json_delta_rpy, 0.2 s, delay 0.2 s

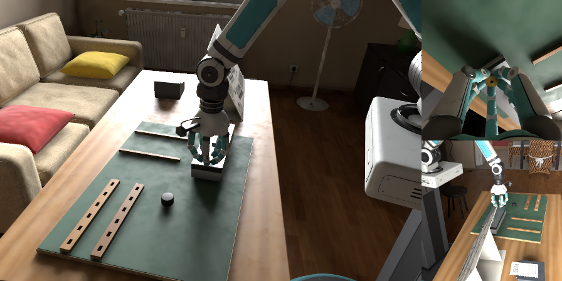R 534 63 79, 0 0 -100, 21 -98 0, 21, tips 0 -19 147, 18 -5 147, 10 16 147, -11 14 147, -16 -7 147. Base. Camera 272 752 591, 30 -80 -53, -92 -38 5

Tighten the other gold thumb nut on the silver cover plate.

{"arm": {"position": {"x": 0.6, "y": -0.3, "z": -0.2}, "rotation": {"roll": 0.0, "pitch": 0.0, "yaw": -22.9}, "grip": 0.04}}
